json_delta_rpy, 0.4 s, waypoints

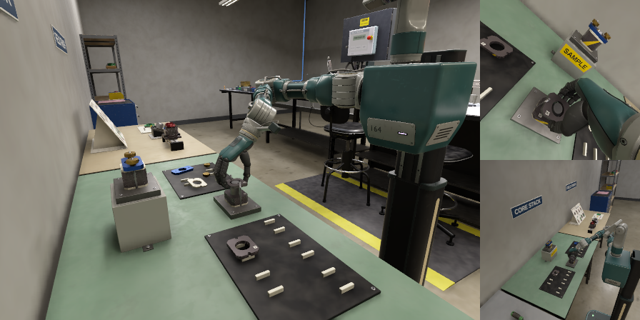R 451 -227 76, 1 1 -100, 100 -1 1, 51, tips 16 13 125, 21 79 126, 4 79 125, -12 79 122, -28 75 109. Base. Camera 780 460 390, -43 -85 -31, -89 46 -3

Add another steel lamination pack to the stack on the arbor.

{"arm": {"position": {"x": 0.0, "y": 0.0, "z": -26.0}, "rotation": {"roll": 0.1, "pitch": 0.1, "yaw": 0.0}, "grip": 0.38, "thumb": {"thumb_x": 0.2, "thumb_y": 15.5, "thumb_z": -1.9}, "index": {"index_x": -0.2, "index_y": -9.7, "index_z": -1.0}, "middle": {"middle_x": 0.1, "middle_y": -5.2, "middle_z": -0.9}, "ring": {"ring_x": 0.2, "ring_y": -2.4, "ring_z": -0.4}, "little": {"little_x": 0.1, "little_y": -0.2, "little_z": 0.0}}, "base": {"forward": 0.0, "left": -0.8, "turn_left": 0.0}}
